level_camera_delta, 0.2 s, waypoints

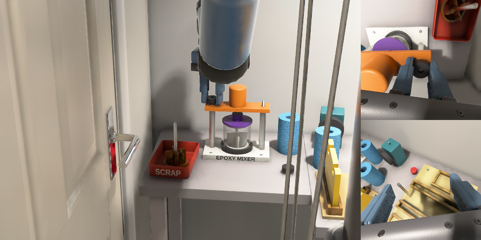R 590 471 1289, -41 63 66, 86 1 52, 94. L 72 523 1398, 0 100 0, -95 0 33, 27. Base. Camera 666, -1 38 92, 100 1 0

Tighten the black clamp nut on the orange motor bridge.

R500500500 L500500500501555500473 B500500500
